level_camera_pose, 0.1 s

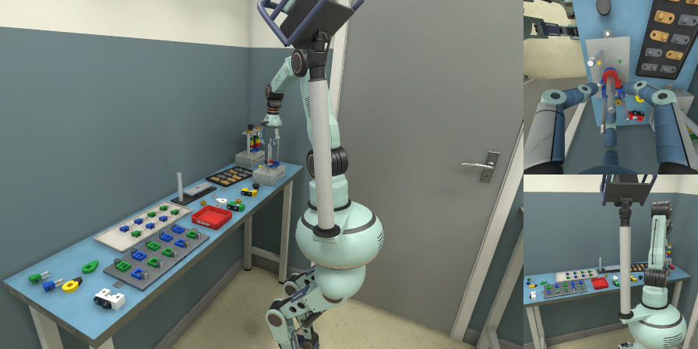R 56 403 1474, -4 100 -3, -48 1 88, 43, tips 0 -30 146, 26 14 147, -26 15 146. Base. Camera 597, 1 36 93, 100 -3 0
R514601618496600497452501588043t500500500i500500500m500500500 B500500500

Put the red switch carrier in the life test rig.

R514593619496600497452500588050t500497500i503502500m497502500
